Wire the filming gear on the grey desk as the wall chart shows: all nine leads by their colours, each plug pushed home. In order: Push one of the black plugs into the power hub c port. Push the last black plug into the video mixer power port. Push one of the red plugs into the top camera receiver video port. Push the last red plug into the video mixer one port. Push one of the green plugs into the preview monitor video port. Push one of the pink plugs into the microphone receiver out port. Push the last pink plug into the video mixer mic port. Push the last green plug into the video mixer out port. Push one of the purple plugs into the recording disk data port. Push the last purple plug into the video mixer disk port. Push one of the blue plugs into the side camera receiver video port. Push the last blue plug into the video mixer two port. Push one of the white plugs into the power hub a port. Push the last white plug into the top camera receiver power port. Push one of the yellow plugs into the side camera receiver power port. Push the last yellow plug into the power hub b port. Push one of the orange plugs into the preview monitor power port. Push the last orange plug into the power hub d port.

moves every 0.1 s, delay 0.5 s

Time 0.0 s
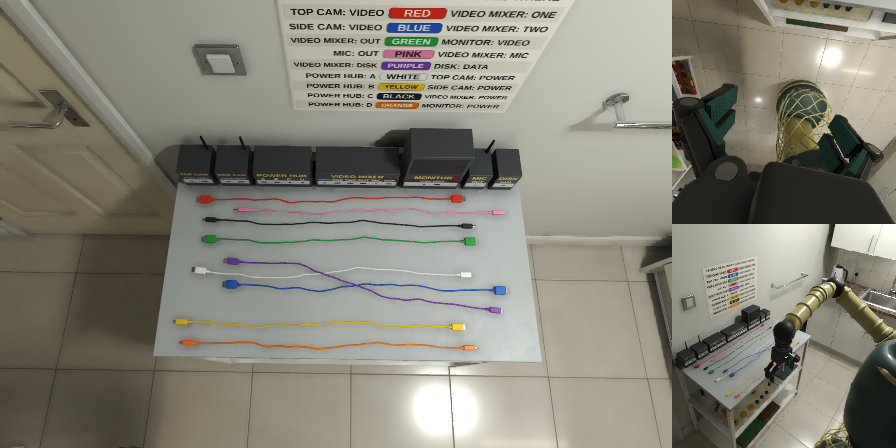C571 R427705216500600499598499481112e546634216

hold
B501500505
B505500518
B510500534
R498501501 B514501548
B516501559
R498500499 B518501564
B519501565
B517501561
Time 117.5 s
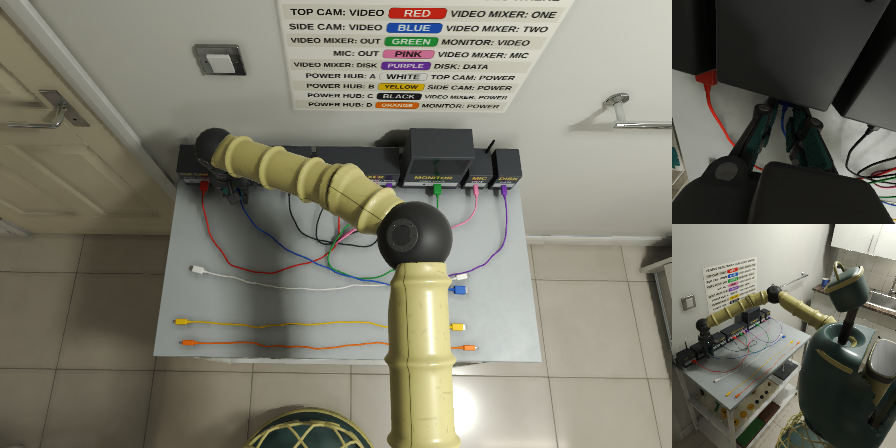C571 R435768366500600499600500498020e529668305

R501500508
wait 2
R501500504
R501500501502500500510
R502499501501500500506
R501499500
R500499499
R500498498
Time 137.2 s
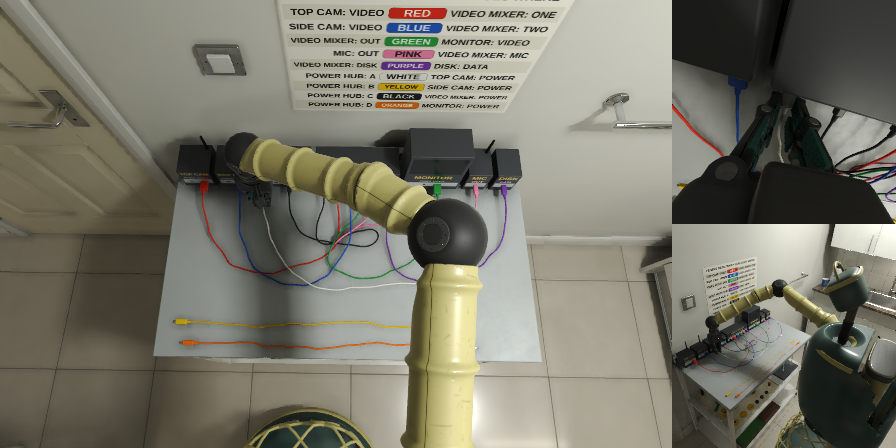C571 R450769365500600499600500499016e539661302

R500500507
hold
hold
hold
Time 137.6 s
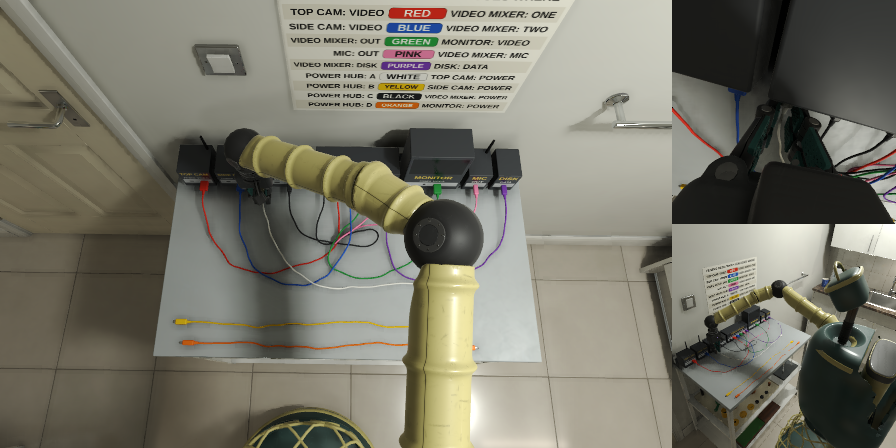C571 R450769366500600499600500499016e539661303

hold
R501500504
R501500501502500501510
R501500501501500500506
R501500500501500500500
hold
R500498499
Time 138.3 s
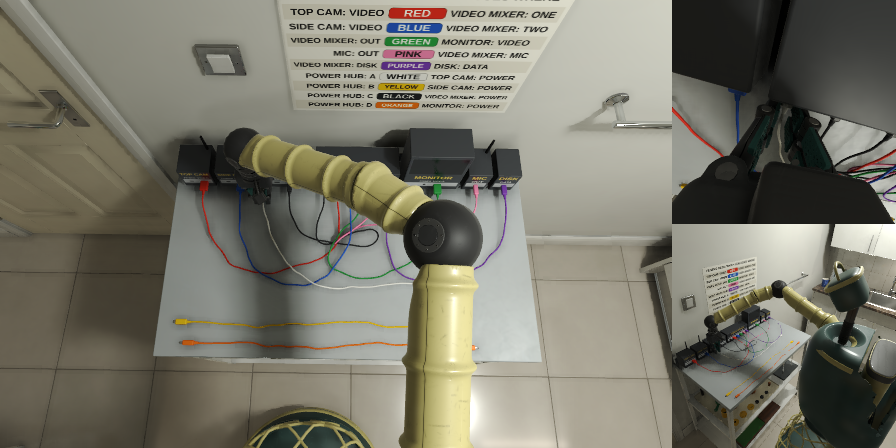C571 R450769366501600499600499499016e538661303

R500490496
R502481490500500500509
R513475482500503500500e520479491
R527475477500507500500e532475487
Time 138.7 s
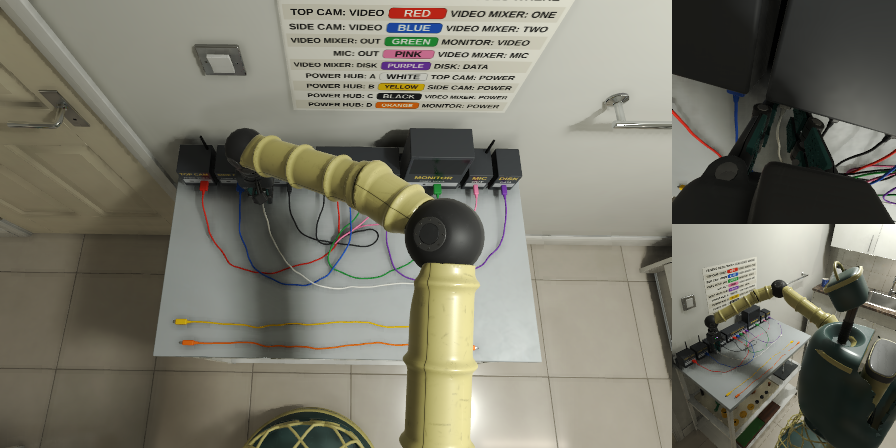C571 R451769366500600500600500499022e539660302

R542484476500511500500e541476484
R552494476499514500500e546479482
R557499476499517500500e548482480
R557499476499519500500e547483478
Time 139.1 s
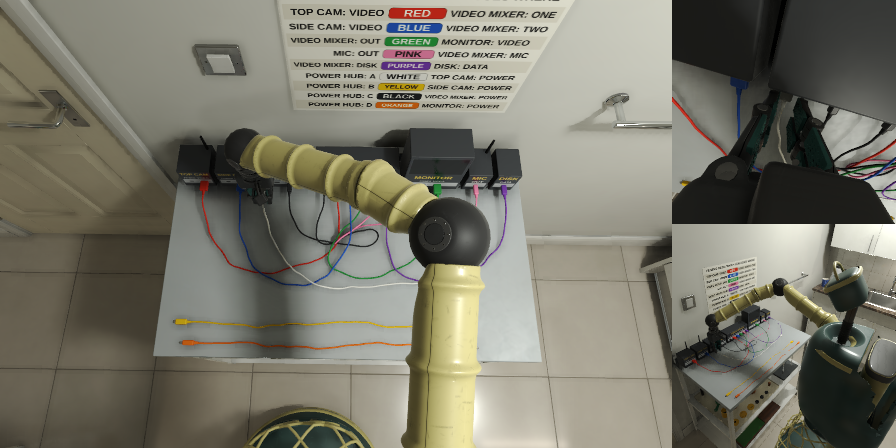C571 R453762362500600501600500497031e544654300

R557500475499520500500e546484476
R558500475499522500500e545485474
R558500476499523500500e543487472
R558500476499523499500e542488470
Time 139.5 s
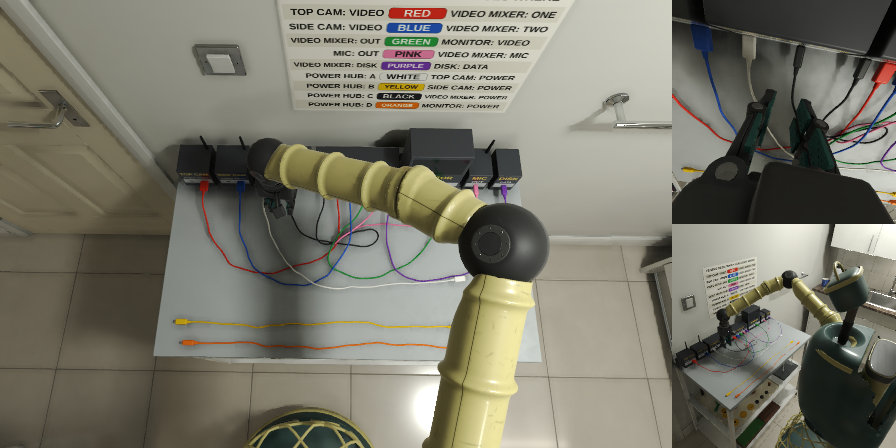C571 R471758353500600501598500480031e563644292

R557500475499524499500e541490469
R557500475499524500500e541491467
R558500475499523500500e541493465
R558500476500523499500e540495463
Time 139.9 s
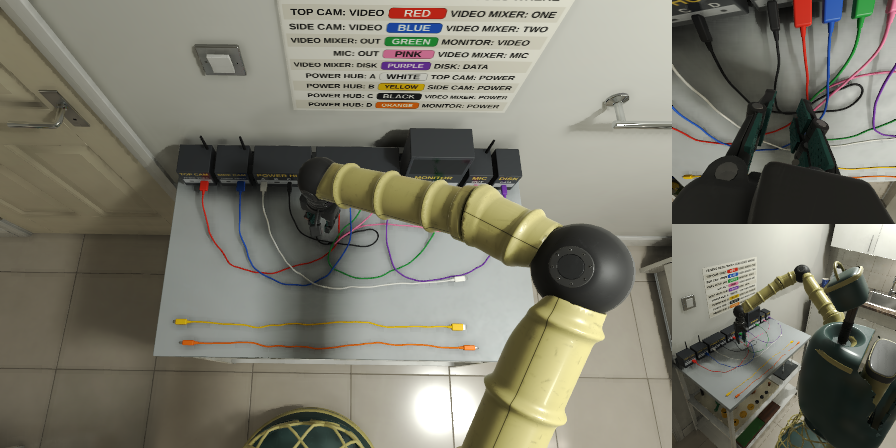C571 R496758342499600501587501450031e583637280

R557500476500523499500e538497461
R557500476499521499500e538500459
R557500476499519499500e539503457
R556501476499518499500e537506457
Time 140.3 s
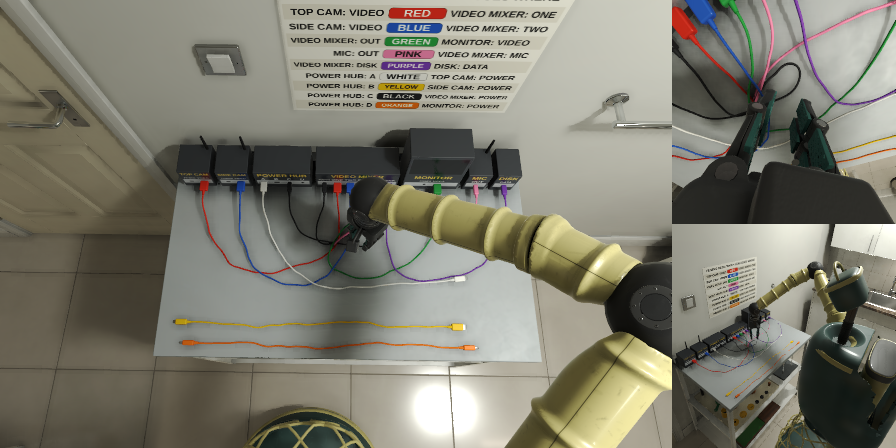C571 R522758331499600501564501423031e602633265

R552504478499515500500e532508460
R544508481499512499500e526511468
R531516487500508499500
R518523493500505499500
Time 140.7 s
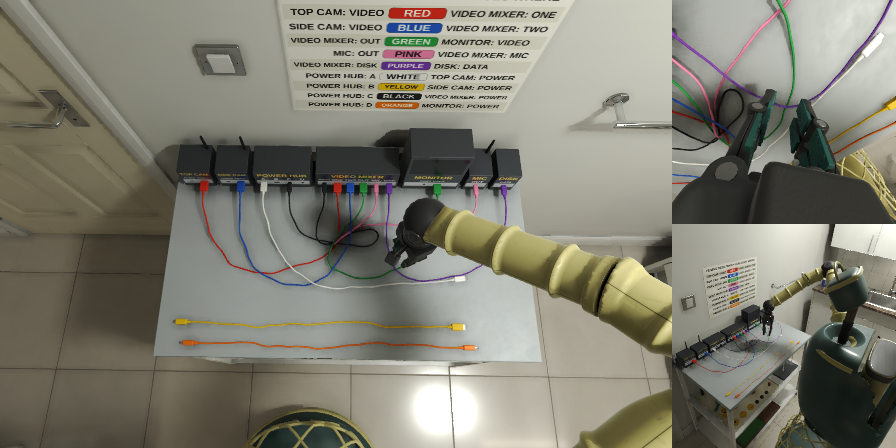C571 R547758321500600501535501406031e620634247

R508521497
R502515499
R500508499
hold
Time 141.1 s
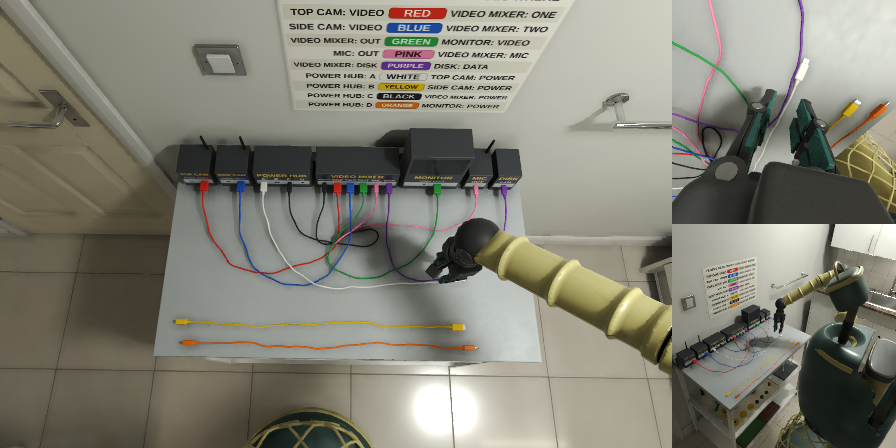C571 R568760312499600500515501401031e633639232

hold
hold
R510500500500500500481e507506493
R522501501e512510486
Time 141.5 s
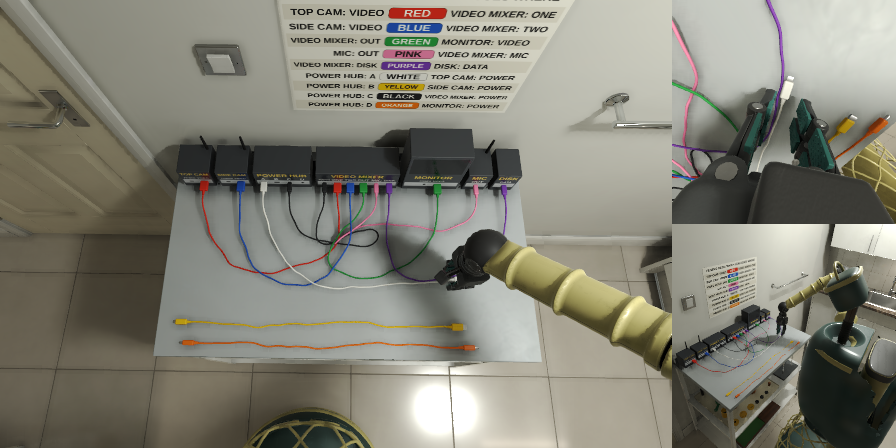C571 R571769311500600500512500401031e632640235

R531502501e514512482
R533502501e514512482
R528502501e512510485
R522504500e508508490
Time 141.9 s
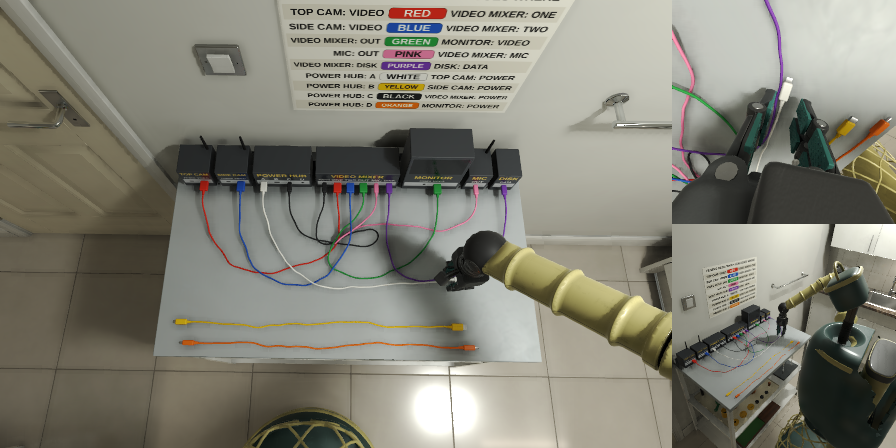C571 R573769311500600500512500401026e633641233

R513508500e504507497
R505509501e500504503
R501510500e498503506
R499509499500501499510e498503506
